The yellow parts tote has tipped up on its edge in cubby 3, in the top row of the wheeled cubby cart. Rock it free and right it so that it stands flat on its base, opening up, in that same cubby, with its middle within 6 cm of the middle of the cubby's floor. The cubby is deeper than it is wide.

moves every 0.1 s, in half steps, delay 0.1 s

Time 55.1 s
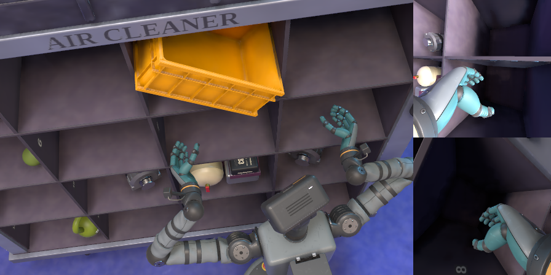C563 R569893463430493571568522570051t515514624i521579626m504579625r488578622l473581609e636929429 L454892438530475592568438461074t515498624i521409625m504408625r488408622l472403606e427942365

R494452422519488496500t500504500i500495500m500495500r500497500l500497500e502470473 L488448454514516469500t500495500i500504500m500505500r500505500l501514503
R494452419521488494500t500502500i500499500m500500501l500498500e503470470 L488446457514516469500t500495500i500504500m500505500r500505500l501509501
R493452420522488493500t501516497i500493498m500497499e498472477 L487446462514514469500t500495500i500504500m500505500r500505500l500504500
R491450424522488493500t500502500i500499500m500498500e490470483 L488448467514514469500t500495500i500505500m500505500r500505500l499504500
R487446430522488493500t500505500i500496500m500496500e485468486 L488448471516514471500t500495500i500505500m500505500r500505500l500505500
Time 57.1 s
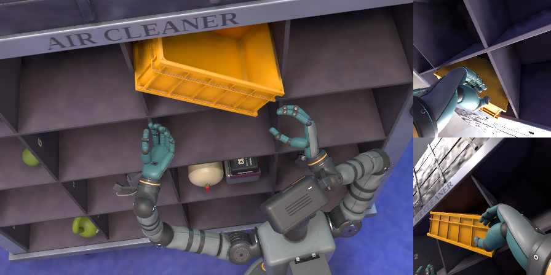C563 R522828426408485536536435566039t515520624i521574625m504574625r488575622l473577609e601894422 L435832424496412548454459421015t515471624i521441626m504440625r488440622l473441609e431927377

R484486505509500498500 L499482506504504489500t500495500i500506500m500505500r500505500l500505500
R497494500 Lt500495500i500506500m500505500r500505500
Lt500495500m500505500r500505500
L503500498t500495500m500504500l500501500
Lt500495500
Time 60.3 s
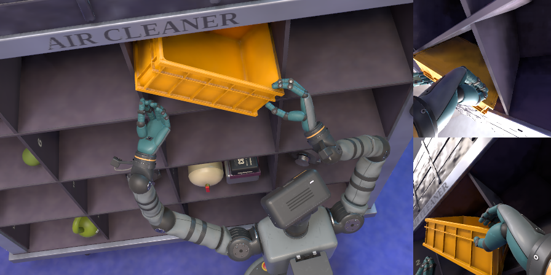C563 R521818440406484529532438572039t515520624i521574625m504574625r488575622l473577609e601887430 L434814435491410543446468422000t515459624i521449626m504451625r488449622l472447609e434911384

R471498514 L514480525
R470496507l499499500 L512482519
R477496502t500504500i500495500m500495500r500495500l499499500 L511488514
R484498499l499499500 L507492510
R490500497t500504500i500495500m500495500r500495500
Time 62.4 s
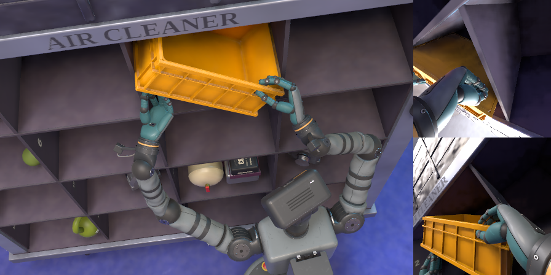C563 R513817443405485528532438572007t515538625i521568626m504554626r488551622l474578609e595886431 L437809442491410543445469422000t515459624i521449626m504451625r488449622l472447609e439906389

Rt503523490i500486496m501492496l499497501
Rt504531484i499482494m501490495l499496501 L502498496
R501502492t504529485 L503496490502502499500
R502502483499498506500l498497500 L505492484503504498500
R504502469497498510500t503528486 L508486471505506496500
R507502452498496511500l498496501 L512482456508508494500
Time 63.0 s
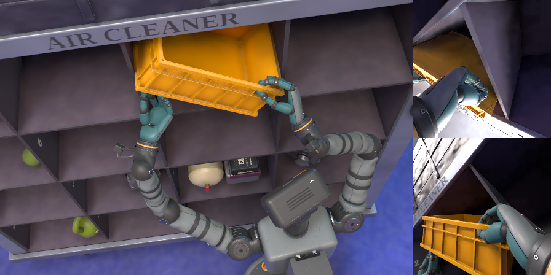C563 R513817443406484529532439572002t515541623i520566625m504552625r488553622l475579609e595886431 L437808440490410542443470423000t515459624i521449626m504451625r488449622l473447609e439906389

R511502434497496510500t503527486l497494501 L514484439509512496500
R513502428498496507500 L517490430508514497500
R515502421l497495501 L518494424509516498500
R517500417496496505500 L520494420510518500500
R518500414496496505500 L521494419510520500500
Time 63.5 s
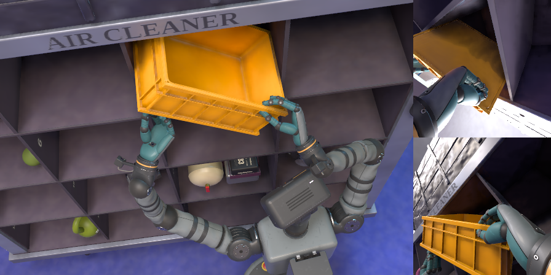C563 R515817426406482527533440573002t515541624i520565625m504552625r488553622l474579609e595883425 L440806422492407536433478429000t515459624i521449626m504451625r488449622l473448609e437907385

R519500416499496506500e493484470 L522494416512520499500
R523498420499494506500e487488480 L525494416512518499500
R526498431498494504500e490490480 L529492418510518500500
R528498441498492504500e495494486 L535492424510518503500
R534498452498488504500e496498498 L539492428511516504500
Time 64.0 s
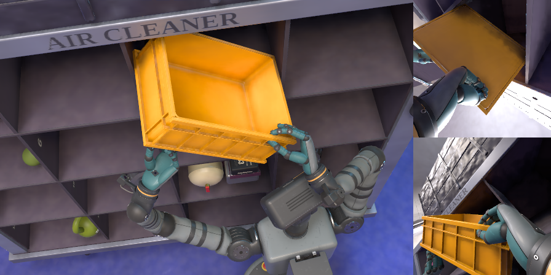C563 R520817405405481524530440574002t515540624i520565625m504551625r488553622l474578609e594880417 L445804400497404527421485441000t515459624i521449626m504451625r488450621l473447609e435909379

R538498464498486504500e503502508 L540494437509514506500
R539498476500486503500 L542498443506514505500
R540496487500484500500 L545504446503512508500
R540496493499482496500i500485495m500492496l498497500 L543514450501510512500
R523494498503488488500 L522538469496504511500
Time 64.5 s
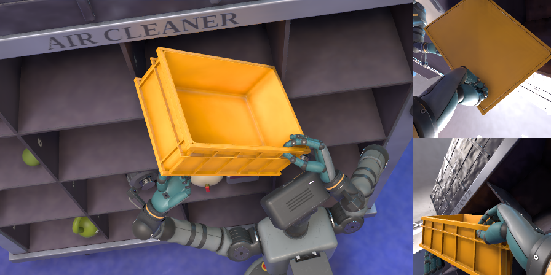C563 R529817397402483510519439577003t515540624i520565625m504551625r488553622l474578609e597881419 L456804383507403521415483450000t515459624i521449626m504451625r488451621l473447609e435908377

R502492503507496480500 L494562489488498511500
R489494506510500473500 L483576500482494513500
R490496507508502471500 L486580505481494514500
R498500507510504473500 L498580507482494516500m500499500
R500502503510504473500 L506580508480494517500
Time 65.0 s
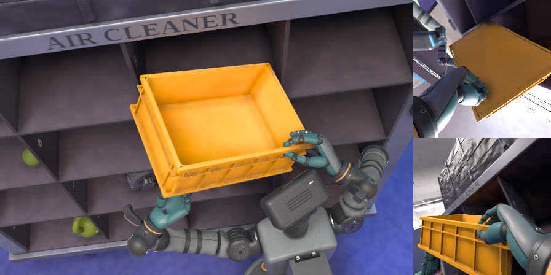C563 R528817398400507506499431572002t515540624i520565625m503551625r488553622l473578609e597881419 L454824381517407533419468451000t515459624i521449626m504451625r488451621l473447609e430918371

R499504498508504474500 L510580507480494517500
R495506494508506474500 L509578506480496517500
R497506492508506477500 L511572504482496516500
R499508496506504481500 L515564504483496518500
R503508498505502484500 L519556506485498516500
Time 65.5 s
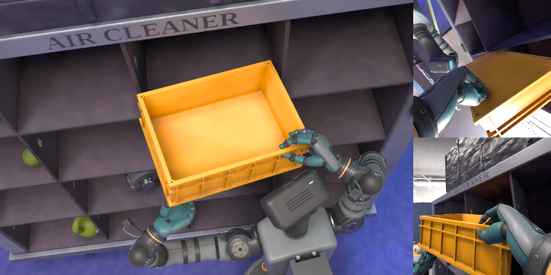C563 R527819398406532511482427566002t515540624i520565625m503551625r488553622l473578609e594878413 L456846384529418549428447455000t515459624i521449626m504450625r488451621l473447609e427932361

R505506496505504486500 L520548507488498514500t501488496i499508497m500503499
R499504488503510490500 L509536508489500506500t503479491i498513494m500506497
R489504478501514494500 L493522508491502494500t504471484i498519491m501508495
R481500474500516500500e466492465 L481508512492502489500t504476488i498519492m501508496r500503498l500504500e503512488
R480498480498516504500e454494475 L478500517493500488500t504483492i500514494m501505497r500503499l500499500
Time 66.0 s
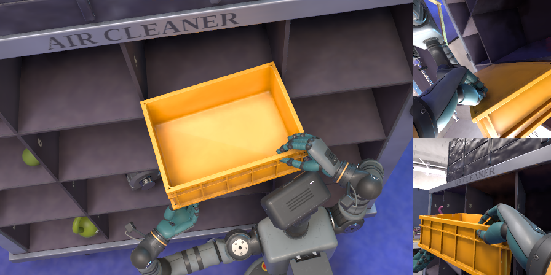C563 R525822395412543518477427565002t515540624i520565625m503551625r488553622l473578609e591876405 L457856387532425557430440461000t514454622i520448626m504451625r488449622l472447609e429940351

R481498494498512504500e458498484 L480496523494498489500t503489495i499511495m500503498r500501500l500499500
R485498506498510504500e471500492 L482496526494496489500t502497499i498504498m500501500r500499501
R489500508500508503500 L490498520497496492500t501498500i498503499m499500500
R495500506t502527487m502493497l497496500 L495498514496498495500t501497499i499505498m500501500
R495500506 L497498510t501498500i500504499m500500499
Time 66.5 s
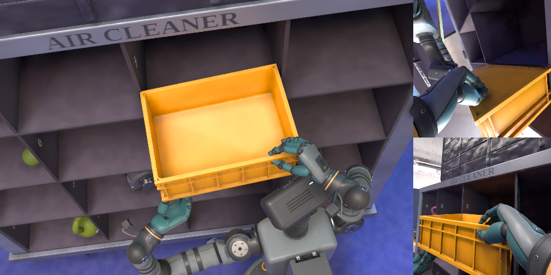C563 R520821394413542526484427566002t515541624i520565625m503551625r488553622l473578609e582875401 L452856392525425561426445462000t514457624i521448626m504451625r488450621l473447609e429941350

Lt501499500
hold
Rm500493496l498496501 Lt501499499i499503499m500501500
R501502504498504504500
hold
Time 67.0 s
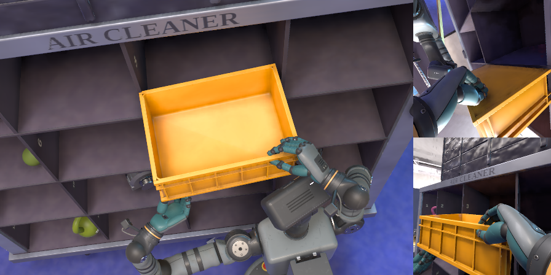C563 R519821395413542526484427566002t515540624i520565625m504551625r488553622l473577609e582875401 L451856392524425562426445462000t514458624i521449626m504450625r488449621l473447609e429940350

hold
R503500500 L506498501i500502499
R505500496e486500498 L508498494
R512500493e486500498 L514496492t501498499
R520500493e497500500 L521496492
R525498494e503500500 L526498495
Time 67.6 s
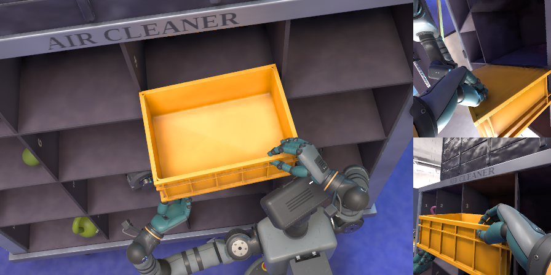C563 R520822394413543526484427566002t515540624i520565625m504551625r488553622l474577609e580875401 L452857392524425562425445463000t514459624i521451625m504451625r488450621l473447609e429940350

R526498498 L526498498t501497499
R517500500 L516498501i501499500
R508500501l497497500 Lt501497499
L504498502
Lt501498499
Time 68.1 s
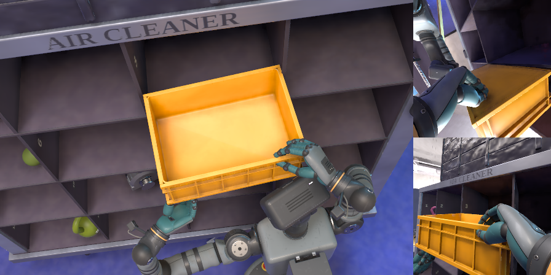C563 R523822393413542526484427566002t515540624i520565625m504551625r488553622l474577609e581875402 L456857391524425562426445462000t514460623i522451625m504451625r488450621l473447609e429941350

hold
R501500502 L500496507
R498500504498506504500 L495496514500502500500
R492500506500508503500 L490498520500506500500
R492498509500508503500 L488498524499506498500i500498500
R491498512498508504500 L489498526499504498500
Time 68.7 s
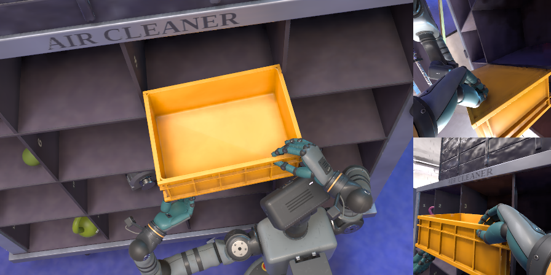C563 R521822394414542528486427566002t515540624i520565625m504551625r488553622l474577609e581875401 L454857394526425561425445465000t514460623i522451625m504451625r488450621l473447609e429941350

R494498515498508504500e482502499 L492498526500504500500
R498498511 L496498518
Lt500498499
R507500502
L506496501
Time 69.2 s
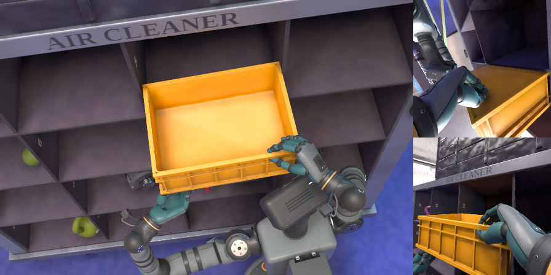C563 R519821396415543531488427567002t515540624i520565625m504551625r488553622l474577609e578875401 L451857398527425560424445466000t514460623i521451625m504451625r487449622l473447609e429940351

hold
hold
R501498504 L499498506498498497500
R496500508 L494498512495494496500
R489500516t501527487i500486496l497496500e500500503 L487500522494490495500
R484500522 L483500530492488493500
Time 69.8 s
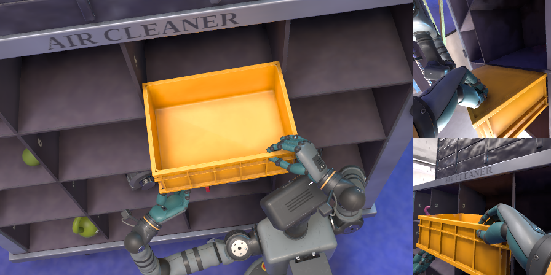C563 R518822397415542531488427567002t515540624i520565625m504551625r488553622l474577609e578875402 L451857399525426562424445465000t513460623i521451625m504451625r487449622l473447609e429940351

R485500536 L486498541490488493500
R488502551t501525488l496496501 L490496550487488492500
R493502568t499519492i501489497m500495497 L496500551485490494500
R493500578t499514495i501492498m500496498l498498500 L501502544485494496500
R493502580t499506498i500497499m500498499l499499500 L505504524485500496500
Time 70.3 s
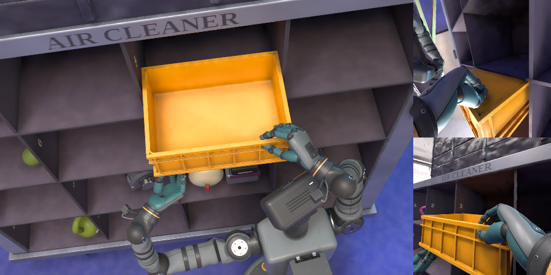C563 R515821408415542532489426567003t515540624i521565625m504551625r488553622l474575609e578876408 L446857410514432572424446463000t513460623i521451625m504451625r487448622l473447609e428937356

R493504580t500501500i499500500m500501500l500500499 L508506504485506494500
R492502569t500500499i499501500m500502500r500501500l499501500 L510494487486512488500
R491502554498502501500t500502499m500501500l499500500 L511472474488518481500
R490502537t499502499i500501500r500502500l500501500 L510458477494518479500
R492504529t498501499i500503500m501503500r500504500l500503500 L509450486499516478500
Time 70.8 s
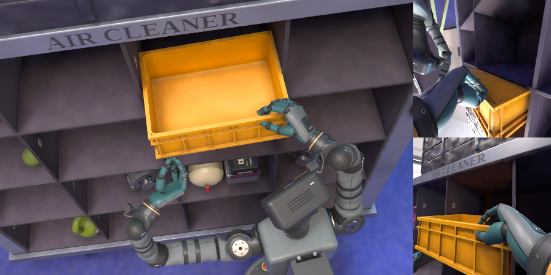C563 R513821425415542531489427567008t517535625i520566625m503552625r488554622l474577608e578879418 L448855410514440579417449476000t513460623i521451625m504451625r488450622l473447609e427933363

R494504522497500500500t498493499i500509500m501511500r500510500l499508500 L507448500499514476500
Rt498484499i500514500m500516500r499516501l499512501 L506446511496512475500
R508500504504502502500t497480499i500513500m500518500r500517500l499511500 L505452526490508477500
R522494496511502504500t497482499i500507500m500513500l499507499 L504462539483504478500
R532490486514500505500t499495500i501501500r500504499l499502499 L503474548481500482500
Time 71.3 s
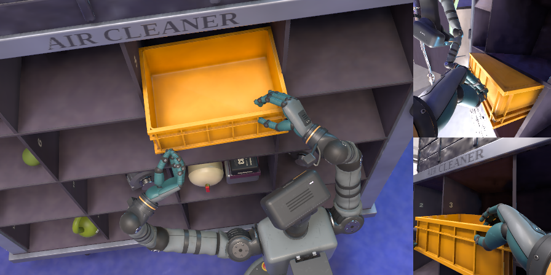C563 R513821429415541532490427567037t515521624i520579625m504568625r487570622l473591608e578880419 L449842411510441580406468489000t513460623i521451625m504451625r488450622l472447609e429922373

R536488478514500505500t501502501i501497500r500502500l499501500 L501484554481496484500
R530490477511500504500t501505501i500496500r500501500l500498501 L497492560480494487500
R522492479508498504500i500495500l499499500 L496496568480492490500
R516494481506496501500l500498501e499498498 L493498583480488490500
R512498486503496500500l500496500 L491502594480488490500
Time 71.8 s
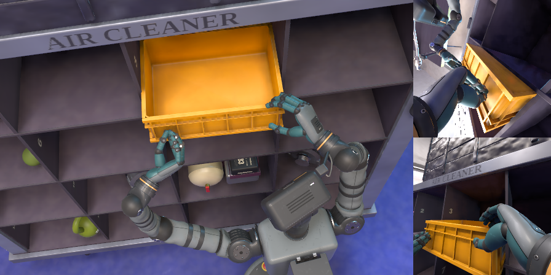C563 R519818424414535536493420559044t515518624i521578625m504575625r488575622l472591608e583880421 L448838422502454589402480492000t513461623i521453624m504451625r488450622l472447609e432914379

R509500488500496500500l500494500 L491504602480488490500
R510498480503496500500l499497500 L493502593480486490500i501496501
R514498469503496500500l500496500 L495498586479484488500
R517498470503496500500l500495500 L495496589480482487500
R514500475l500494500 L495498594483482488500
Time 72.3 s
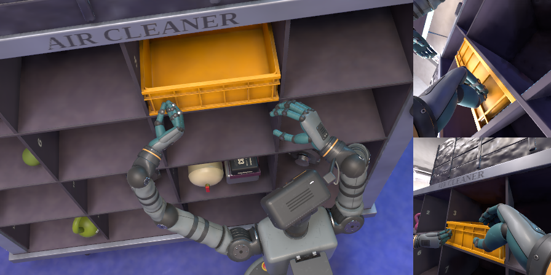C563 R522817417412533534491418556042t515518624i521576625m504575625r488576622l472585609e584879419 L446838447486475596402488483000t513461623i521454624m504451625r488450622l472447609e438906387

R510500483500498500500l500496500 L494500592488482487500i501495501
R508500487 L493502580490482490500t501497499
R506500488 L495502566492484493500
R504500489l500499500 L498500547495490494500
R505500494502498499500 L500500530496494495500
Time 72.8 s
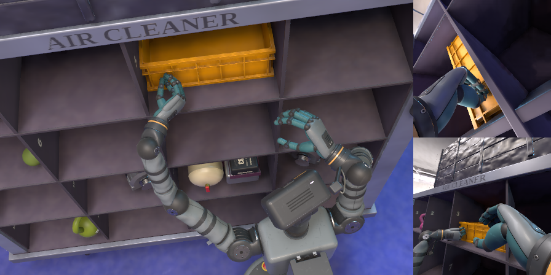C563 R524817412411533533490417556042t515518624i521576625m504575625r488576622l472578609e585878417 L444838468469489594405495469000t512461623i521454624m504451625r488450622l472447609e447898395

L499500516
R503500500500500500500
Li501495501
Li501495501
hold
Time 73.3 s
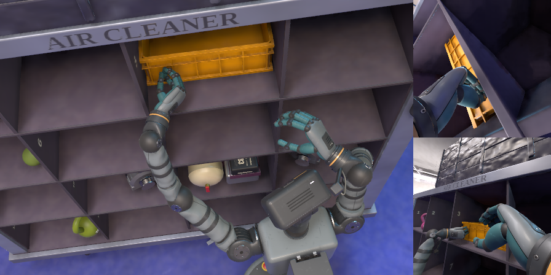C563 R524817411411533533489417555042t515518624i521576625m504575625r488576622l472578609e585878416 L443838472466491594406497466000t512461623i521453624m504451625r488450622l472447609e450896396

L504500495t501499499i502494501m500499500r500499500l500499500
L505498486500504500500t501502500i502490502m500495500r500496500l500496500
L509494468500510500500t501506501i501488502m500493501r500493500l501495500
L515490444497516500500t501512501i501483502m500486501r500490500l500492500
L515492424497520500500t501505501i499495499m500494501r500494500
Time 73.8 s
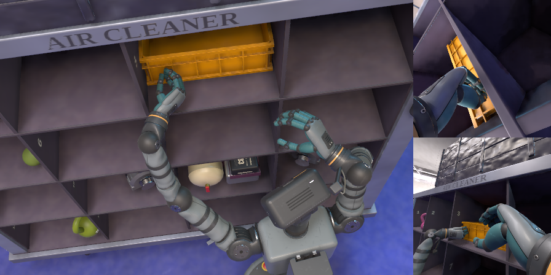C563 R524817412411533533489417555042t515518624i521576625m504575625r488576622l472578609e585878416 L444838470470492595405497469001t513463623i523448626m504446625r488446622l473444609e449896395

L515494411498524501500t501507501i499491499m500492500r500491500l500491500
L516498408500524503500t500509500i499486499m500490499r500488500l500489500
L514502409501524504500t500511500i500485500m500488500r500488500l500490500
L513504410502524503500r500492500l500491500
L512504413504524505500t501504500
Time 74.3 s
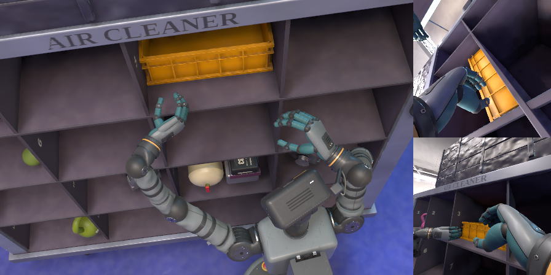C563 R524817411411533533489417555042t515518624i521576625m504575625r488576622l472578609e585878416 L447837449488492599401495488029t514476624i522431626m504432625r488431622l473431610e446896387

L510502427504520505500
R506500498 L509502448502512503500t501500501i499501500
L508502471501506502500
L504500489500504500500t500499500
hold
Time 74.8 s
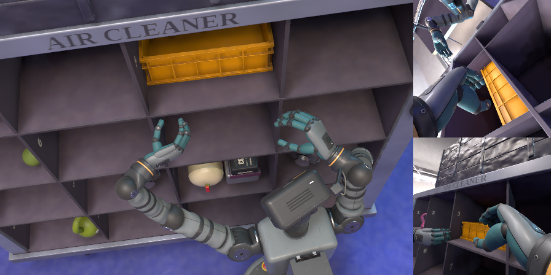C563 R525817411411533533489417555042t515518624i521576625m504575625r488576622l472578609e585878416 L450838430506489599400492505040t515481625i521426626m504426626r487426622l473424610e443897382

hold
hold
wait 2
L506498498
hold
hold
